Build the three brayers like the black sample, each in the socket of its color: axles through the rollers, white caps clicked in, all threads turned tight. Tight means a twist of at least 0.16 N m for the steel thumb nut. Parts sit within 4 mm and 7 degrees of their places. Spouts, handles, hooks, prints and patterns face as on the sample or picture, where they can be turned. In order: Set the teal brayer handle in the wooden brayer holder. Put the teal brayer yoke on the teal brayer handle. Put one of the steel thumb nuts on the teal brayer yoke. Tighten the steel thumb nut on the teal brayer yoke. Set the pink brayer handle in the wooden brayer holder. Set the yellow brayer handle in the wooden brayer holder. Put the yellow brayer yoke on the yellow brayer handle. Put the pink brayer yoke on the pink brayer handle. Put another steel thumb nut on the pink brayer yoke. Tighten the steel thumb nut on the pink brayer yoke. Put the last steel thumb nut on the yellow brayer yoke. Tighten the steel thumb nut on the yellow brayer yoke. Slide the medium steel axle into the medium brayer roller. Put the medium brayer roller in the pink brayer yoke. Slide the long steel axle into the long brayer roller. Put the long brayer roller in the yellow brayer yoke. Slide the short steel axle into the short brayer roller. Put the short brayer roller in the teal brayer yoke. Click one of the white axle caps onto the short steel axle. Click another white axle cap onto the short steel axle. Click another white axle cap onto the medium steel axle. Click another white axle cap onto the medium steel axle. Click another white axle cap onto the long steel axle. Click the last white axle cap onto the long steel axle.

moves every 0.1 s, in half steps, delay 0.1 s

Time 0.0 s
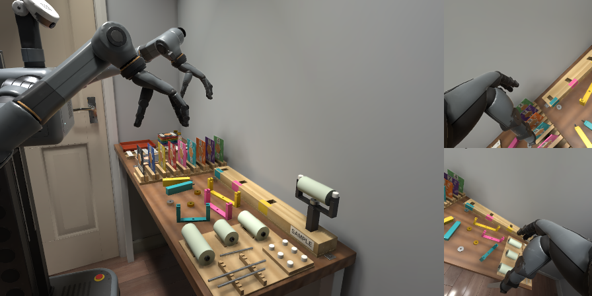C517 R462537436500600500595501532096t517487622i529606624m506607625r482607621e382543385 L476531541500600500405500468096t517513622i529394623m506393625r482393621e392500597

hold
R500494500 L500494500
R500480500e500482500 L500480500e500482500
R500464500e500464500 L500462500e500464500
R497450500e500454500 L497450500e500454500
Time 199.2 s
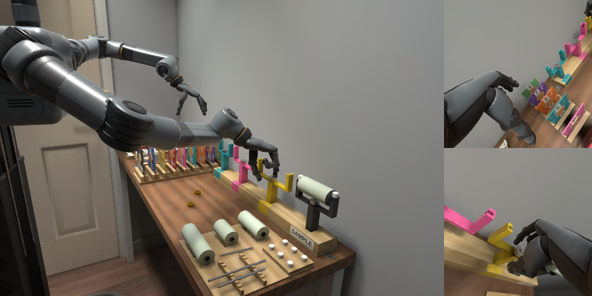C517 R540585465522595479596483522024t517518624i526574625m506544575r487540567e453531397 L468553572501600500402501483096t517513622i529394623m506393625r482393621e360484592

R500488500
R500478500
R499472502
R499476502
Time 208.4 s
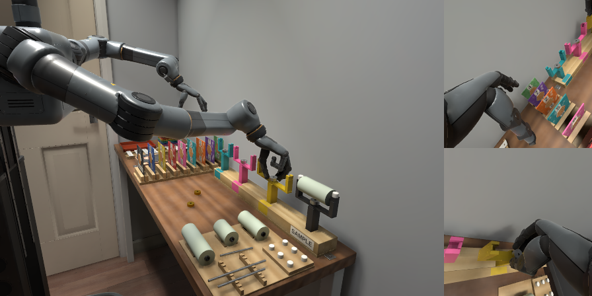C517 R544585464499600492600500493020t516527623i525561624m506567625r486543556e457527404 L468553572501600500402501483096t517513622i529394623m506393625r482393621e360484592

Rt500498500i501508501m500503499r500497506
Rm500500499r500498507
Ri500502500r500499506
Rr500500505
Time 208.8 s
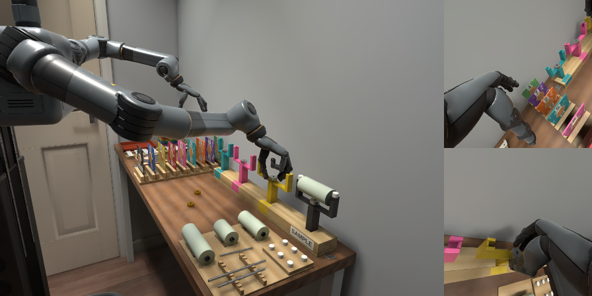C517 R544585464499600492600500493028t517525623i526569625m506569624r487540562e457527404 L468553572501600501402501483096t517513622i529394623m506393625r482393621e360484592

Ri500499500
hold
Rr500500501
Rt500499500i500501500m500501500
R500496500t500493500i501507500m500507500
R500490500t500491500i501510500m500510500
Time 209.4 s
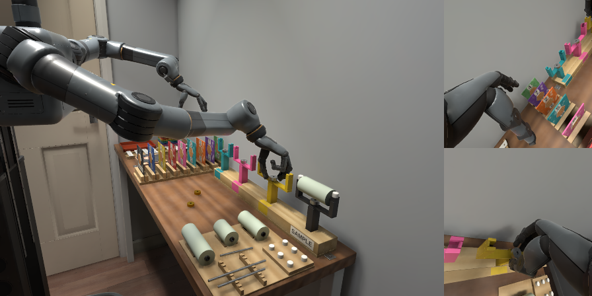C517 R544585464499600492600500493028t517524623i526569625m506569624r487540567e457527404 L468553572501600500402501483096t517513622i529394623m506393625r482393621e360484592

R500478500i501508500m500508500
R498466503500498500500
R492456514500488500500
R484450528502476501500
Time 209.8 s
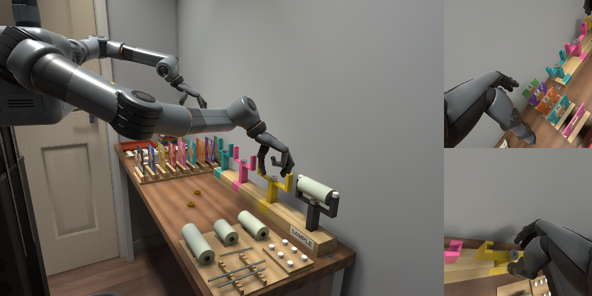C517 R544580465499600492600500495045t516516623i526578625m506578624r487540567e457525402 L468553572501600500402501483096t517513622i529394623m506393625r482393621e360484592

R473452547502464501500
R463460565503452502500
R456470577503446502500e505484496
R453478585503446502500e506484505
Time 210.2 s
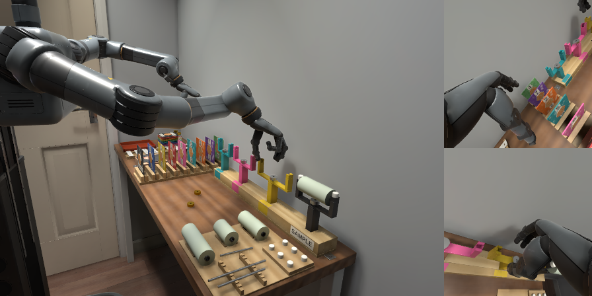C517 R537570476500600493597501524045t516516623i526578625m506578624r487540567e458522400 L468553572501600500402501483096t517513622i529394623m506393625r482393621e360484592

R453492585503446502500
R453506585503444502500
R457524575505446504500
R465540561505450504500
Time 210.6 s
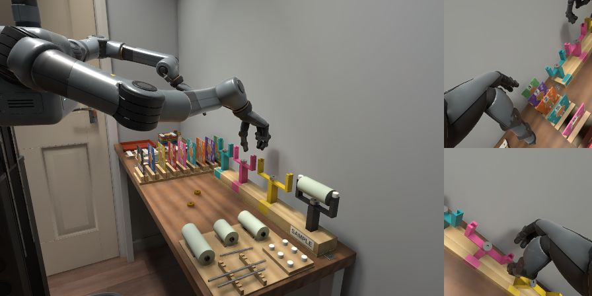C517 R527570494501600496579502561045t516516623i526578625m506578624r487540567e459522405 L468553572501600500402501483096t517513622i529394623m506393625r482393621e360484592

R477544542504458501500
R488536523503470500500
R494524508502484501500
hold
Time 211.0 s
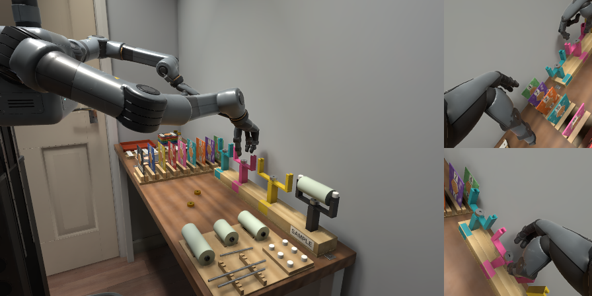C517 R523578502501600498560501580046t516516623i526578625m506578624r487540567e459524408 L468553572501600501402501483096t517513622i529394623m506393625r482393621e360484592

hold
R500500500t500501500
R500506500t500506500i500495500m500495500
R500512500
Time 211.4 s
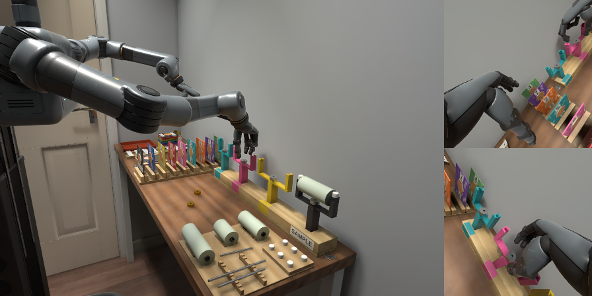C517 R523579502500600499559501581045t517516623i526578625m506578624r487540567e459524408 L468553572501600501402501483096t517513622i529394623m506393625r482393621e360484592

R500520500500500497500i500495500
R503526500t500503500i500495500m500495500
R501524498t500503500i500495500m500495500
R500514500i500495500
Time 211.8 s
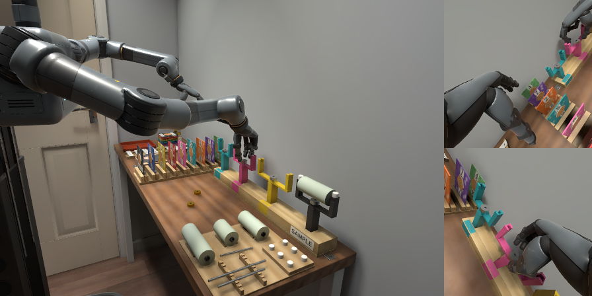C517 R523583502502600498559500581033t517522623i526571625m506572624r487540567e458526409 L468553572501600500402501483096t517513622i529394623m506393625r482393621e360484592

R499506502t500503500i500495500m500495500
Rt500503500i500495500m500495500
Rt500503500i500495500
Rt500504500i500495500m500495500
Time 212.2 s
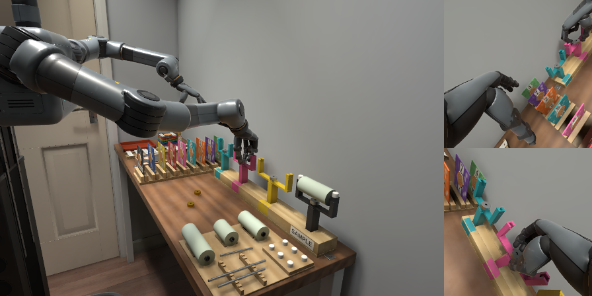C517 R523585502502600498559500581024t517525623i525565625m506565624r487540567e458527409 L468553572501600500402501483096t517513622i529394623m506393625r482393621e360484592

Rt500504500i500495500m500495500
Rt500499500i500499500m500495500
Rt501514496i499493497m500494497r500500499
Rt503530489i499486494m500488493r500500497
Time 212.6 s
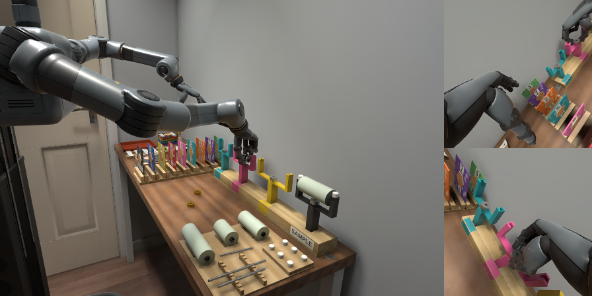C517 R523585502502600498559500581020t516525624i525562625m506562625r487540567e458526410 L468553572501600500402501483096t517513622i529394623m506393625r482393621e360484592

Rt504534487i499485494m500487493
Rt504528490i499487496m500489495r500500497
Rt504528490i499486496m500488495r500500497
R498500499500502500500i499486495m500487494r500500497
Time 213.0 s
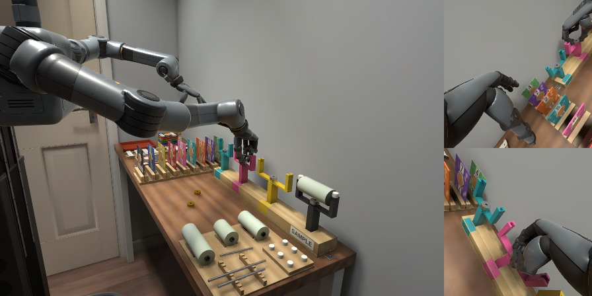C517 R523585502502600498559500581016t516529623i525562624m506562624r487540563e458527409 L468553572501600500402501483096t517513622i529394623m506393625r482393621e360484592

R500500500498514499500r500500497
R500500500497528498500
R500500500498534496500t505529488i499485494m500486493r500500497
R500500500496536495500t507533486i499483493m500483492e496508509
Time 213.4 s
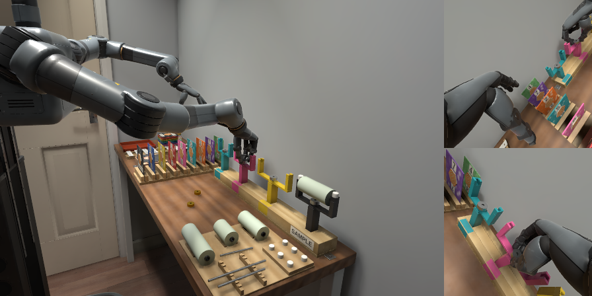C517 R523585502502600497569501572016t515529623i525561624m506563624r487540560e457529410 L468553572501600500402501483096t517513622i529394623m506393625r482393621e360484592

R500500500495536496500t507534485r500501498
R500500500495536496500t508537483i499482493m500480490
R501500498497538498500t509538482r500501499
R501500498497536498500t511538482r500501499
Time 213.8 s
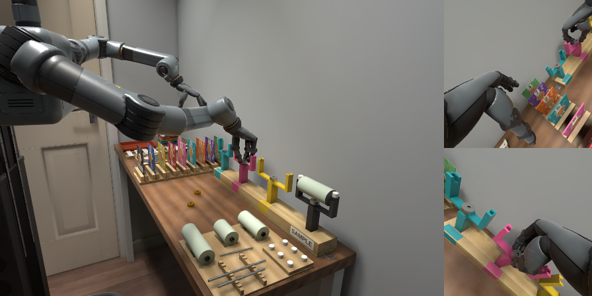C517 R523585503504600494585500552015t512530623i525559624m506563624r487541558e456530414 L467553572501600500402501483096t517513622i529394623m506393625r482393621e360484592

R501500498498526499500m500479489r500501499
R501500498500518500500
R502500497500514500500
R501500498500512500500t514538481
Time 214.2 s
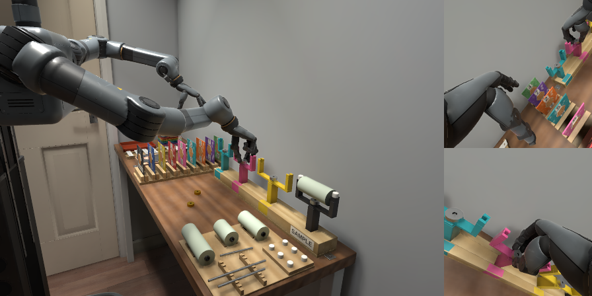C517 R523585503503600492593500536015t511530623i525559624m506563624r486542557e455531417 L467553572501600500402501483096t517513622i529394623m506393625r482393621e360484592

R501500498500512500500
R501500498498514499500
R501500498498514499500
R501500498500512500500t514538481
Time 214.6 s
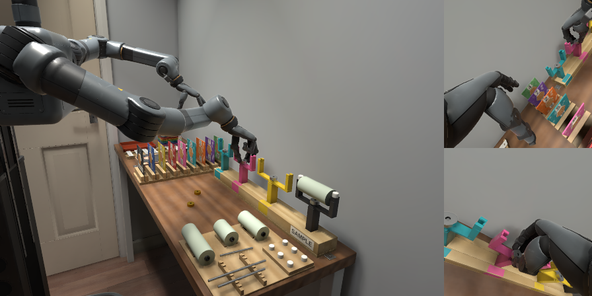C517 R523585503503600492596500528015t512530622i525559624m506563624r486542557e455532420 L467553572501600500402501483096t517513622i529394623m506393625r482393621e360484592

R501500496499512502500
R501500496499514502500
R501500498500514500500
R501500498500514500500t515538481i498482492
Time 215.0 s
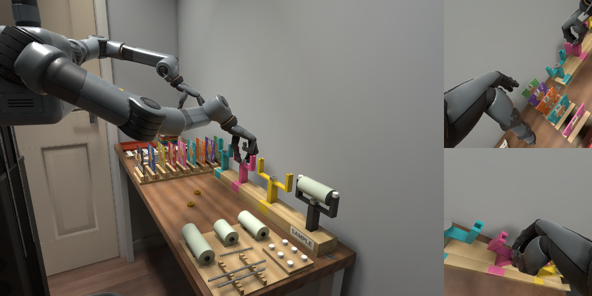C517 R523584503501600491598500519015t513530622i525560624m506563624r486542557e455532422 L468553572501600500402501483096t517513622i529394623m506393625r482393621e360484592

R501500498500514500500
R500500497498512499500
R501500498500500500500
hold
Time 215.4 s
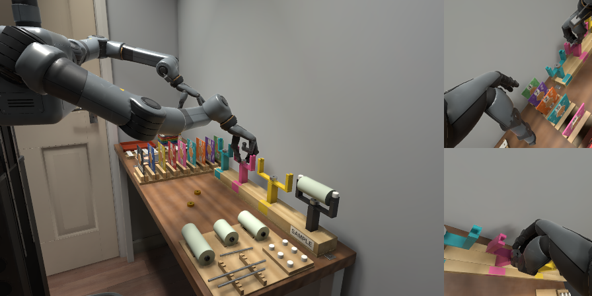C517 R523585503501600491599500512015t515530623i525560624m506562624r486542557e454532423 L468553572501600500402501483096t517513622i529394623m506393625r482393621e360484592

hold
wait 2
Rt513538482m500481490
Rt506519494i499491497m500491496
Rt499500500i500501500m500499500
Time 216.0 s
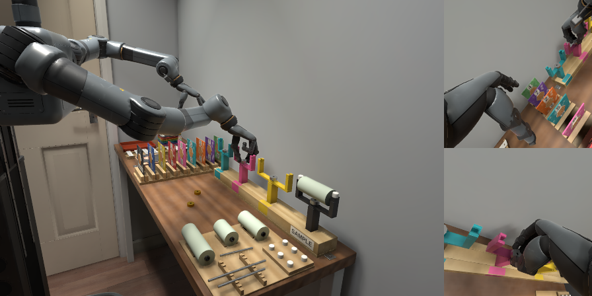C517 R523585503501600492599500515016t516529623i525560624m506562624r486542557e454532423 L468553572501600500402501483096t517513622i529394623m506393625r482393621e360484592

Rt500499500m500501500
R498500499t500499500i500502500m500501500
Rt501499499i500502500m500502499
Rt501498500i500503500m500503500
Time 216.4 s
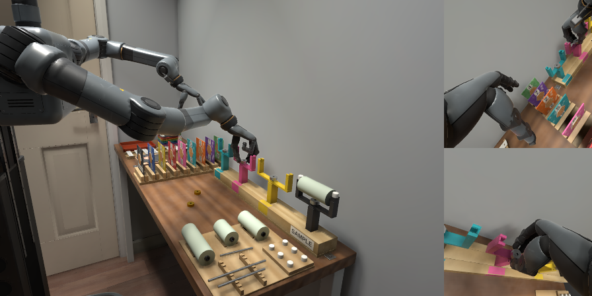C517 R523585503501600491599500514021t514526623i525563624m506565625r486542557e454532423 L468553572501600500402501483096t517513622i529394623m506393625r482393621e360484592

Rt502497500i501506500m500505500r500499504
Rt502498500m500503500r500498506
Rt501500500m500501500r500498508
Ri500501500
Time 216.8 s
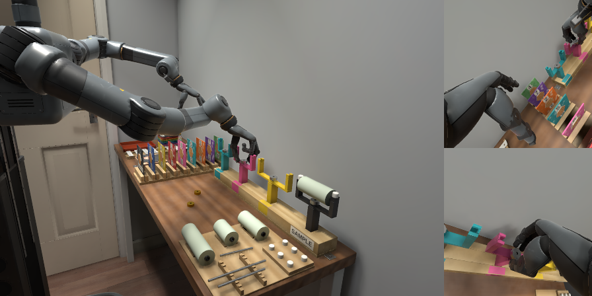C517 R523585503501600491599500514028t516524623i525568624m506569624r487540562e454532423 L468553572501600500402501483096t517513622i529394623m506393625r482393621e360484592

Rt500501501r500500504
hold
hold
R500494500r500500501
R500488500
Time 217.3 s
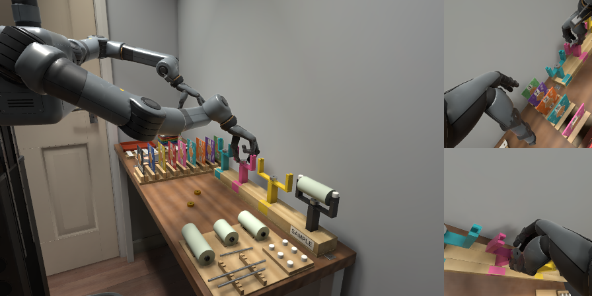C517 R523585503501600491599500514027t516525624i525568624m506568624r487540566e454532423 L468553572501600500402501483096t517513622i529394623m506393625r482393621e360484592

R500478500
R500470500
R501468498
R501476498
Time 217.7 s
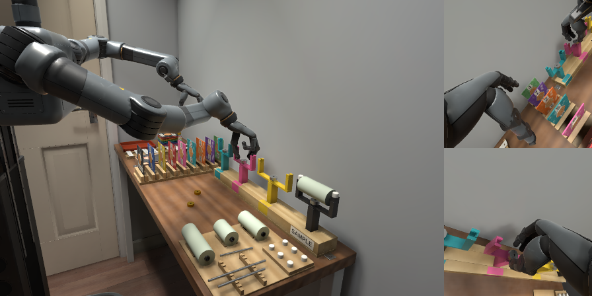C517 R523580503501600492599500514027t516525624i525568624m506568624r487540567e455531423 L468553572501600500402501483096t517513622i529394623m506393625r482393621e360484592

R500486500
hold
hold
R498498499t501501500
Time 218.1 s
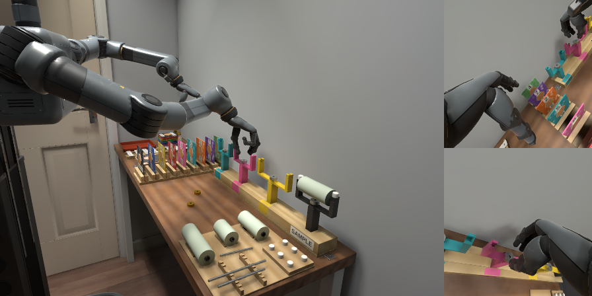C517 R523577503501600491599500514027t516525624i525568624m506568624r487540567e456530423 L468553572501600500402501483096t517513622i529394623m506393625r482393621e360484592

R499486494502504501500t501506500i500496500m500495500
R501472486503508502500
R501456468504514505500i500496500
R499448447504520505500t500503499i500499500
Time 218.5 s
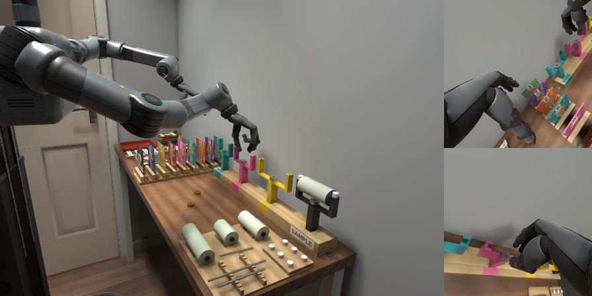C517 R523571500499600493600502508017t517530624i525565624m506563624r487540567e456529420 L468553572501600500402501483096t517513622i529394623m506393625r482393621e360484592

R498452424505524506500t500509497i500496499m500496498r500500498e504494446
R497464409506524509500t500501500i500499500m500499500r500499500e499496433
R499478400506524509500t500505499i500497499m500497499r500500499
R498492394506524509500t501508498i500496499m500496499r500500497
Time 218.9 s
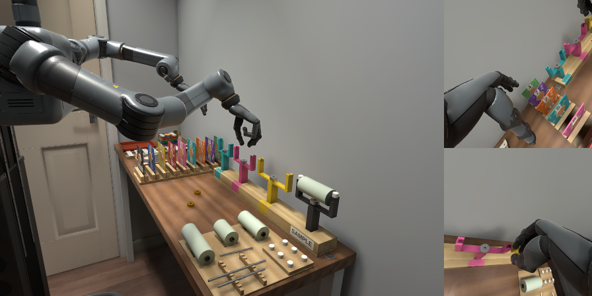C517 R523563482493600499599507491011t517535623i525562624m506561624r487540566e456529407 L468553572501600500402501483096t517513622i529394623m506393625r482393621e360484592

R497502392506526509500t500496501i500500501m500501501r500500501
R496508393506526509500
R497514396506524509500t499492502e472508430
R497518396507524508500i500501500e471504432
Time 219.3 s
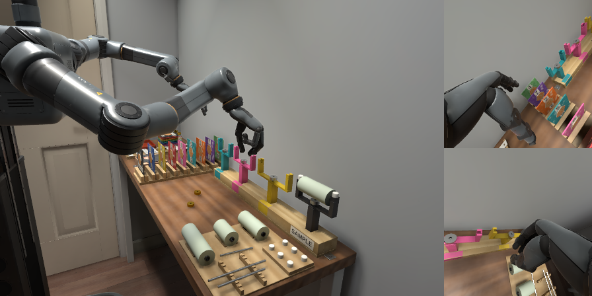C517 R522565459487599505595514473014t517532623i525562625m506562625r487540567e451532391 L468553572501600500402501483096t517513622i529394623m506393625r482393621e360484592

R497522396507524508500
R497526396506524509500
R498528397506524509500
R497530399506524509500
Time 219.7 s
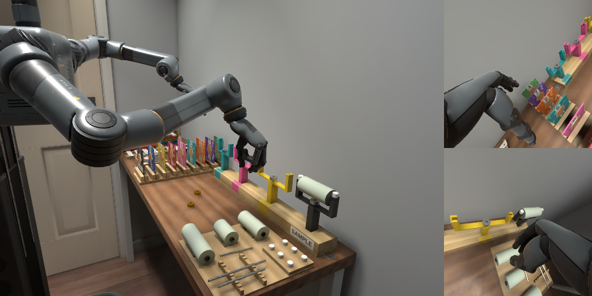C517 R521570437483598513588521458015t517531624i525563625m506562625r487540567e443533378 L468553572501600500402501483096t517513622i529394623m506393625r482393621e360484592

R496534400504524508500
R496538400504526508500
R496540400507526508500e465496460
R495542402507524508500
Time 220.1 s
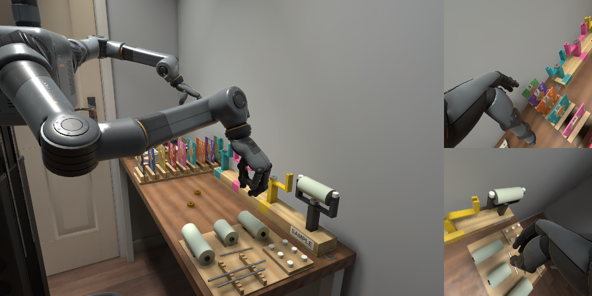C517 R520578416480596521577529443015t517531624i525563625m506562625r487540567e435534369 L468553572501600500402501483096t517513622i529394623m506393625r482393621e360484592

R496546403507524508500
R497552406506524509500
R496556410506524509500
R497560416505524506500
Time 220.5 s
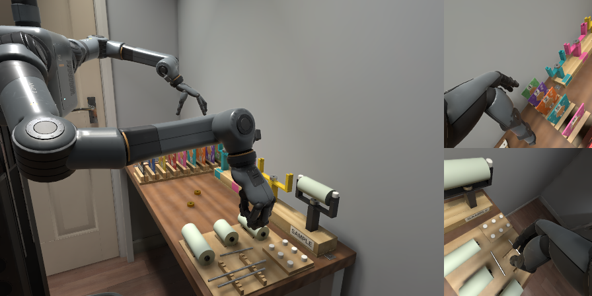C517 R520589396478593530564536432015t517531624i525563625m506562625r487540567e429534364 L468553572501600500402501483096t517513622i529394623m506393625r482393621e360484592

R496566428505524506500
R498566442505522506500
R498554462504516505500
R498536479500510503500
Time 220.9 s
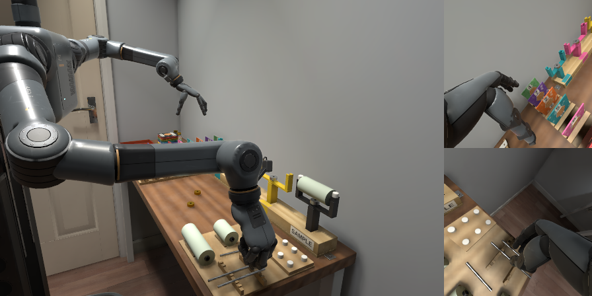C517 R519602384479591537551542425015t517531624i525563625m506562625r487540567e427537365 L468553572501600501402501483096t517513622i529394623m506393625r482393621e360484592

R499518492
R498506499500502500500
hold
hold
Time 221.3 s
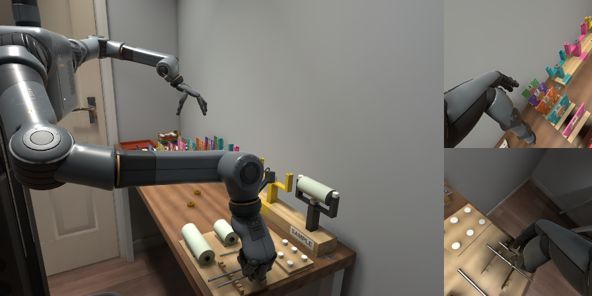C517 R519604383480590537549543424015t517531624i525563625m506562625r487540567e427538366 L467553572501600500402501483096t517513622i529394623m506393625r482393621e360484592

R501506498
R503516500498498499500
R502526501
R502530501
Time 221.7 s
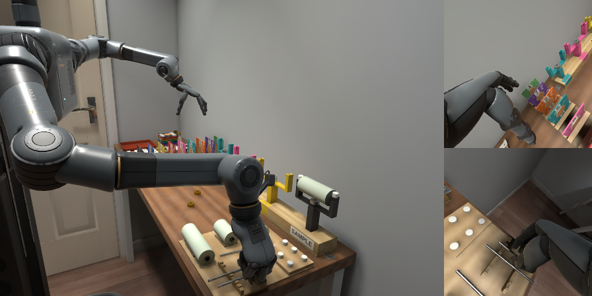C517 R519607383480591537550542424015t517531624i525563625m506562625r487540567e428539367 L468553572501600501402501483096t517513622i529394623m506393625r482393621e360484592

R500528500
R500518500
R500508500
R500502500
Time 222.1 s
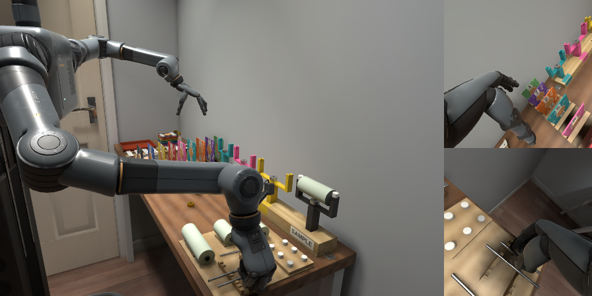C517 R520612383480591537550542424015t517531624i525563625m506562625r487540567e428540368 L468553572501600501402501483096t517513622i529394623m506393625r482393621e360484592

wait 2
Rt500505500i500495500m500495500
hold
Rt500505500i499495500m500494500
Rt500505500i499494500m500494500
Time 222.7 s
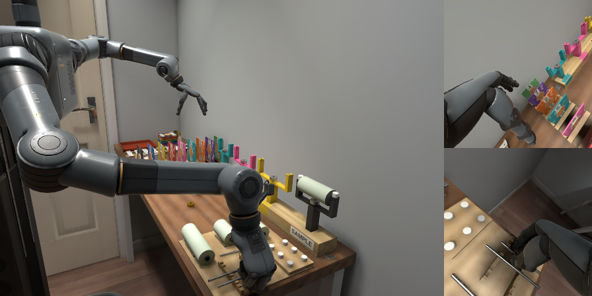C517 R520612383480591537550542424007t517535624i525559625m506558625r487540567e428540368 L468553572501600501402501483096t517513622i529394623m506393625r482393621e360484592

Rt500499500i499495500m500494500
Rt500499500i499494500
Rt501507498i500497499m500498498r500501499
Rt501515495i500496498m500497497r500500497
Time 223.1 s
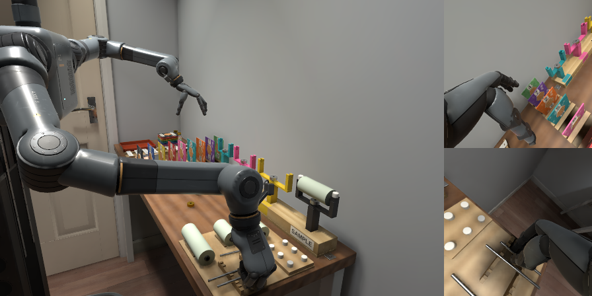C517 R520612383480591537550542424004t517533624i524554626m506553625r487540567e428540368 L468553572501600501402501483096t517513622i529394623m506393625r482393621e360484592

Rt502521493i500495497m500495496
Rt502518494r500500497
Ri499492497m500492497r500500497
Rr500500497
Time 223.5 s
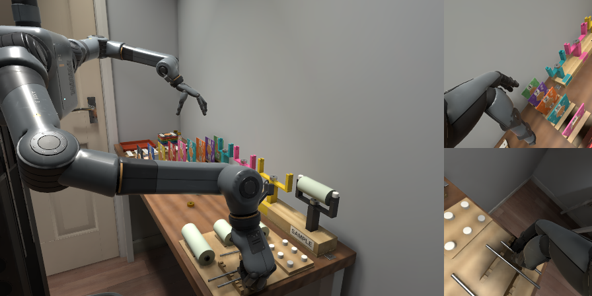C517 R519612383480591537550542424001t517538623i524556625m506555625r487540564e428540368 L467553572501600500402501483096t517513622i529394623m506393625r482393621e360484592

Rm500492496r500500497
hold
Rr500500497
R500496500
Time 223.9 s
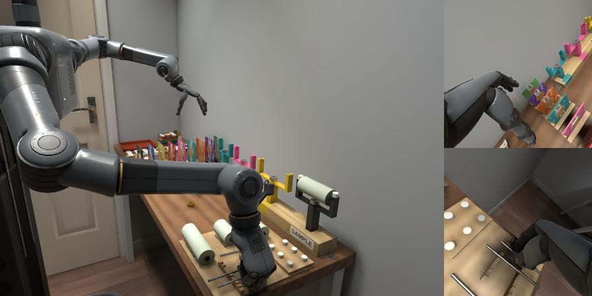C517 R520612383480591537550542424001t517538623i524555625m506554625r487540560e428540368 L468553572501600500402501483096t517513622i529394623m506393625r482393621e360484592

R500490500
R499476504500496497500r500501498e498488486
R497460518498488493500
R495448538495478489500
